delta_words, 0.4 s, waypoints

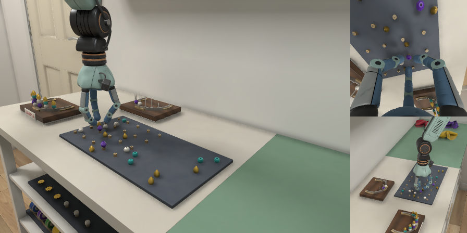R -202 250 639, 0 100 1, -100 0 -2, 24, tips 0 -20 147, 17 10 147, -17 10 147. Base. Camera 303, 1 35 94, 100 -4 0

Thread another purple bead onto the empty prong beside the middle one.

R down 26 tipaway 0 close 1t500500500i500500500m500500500 B500500500
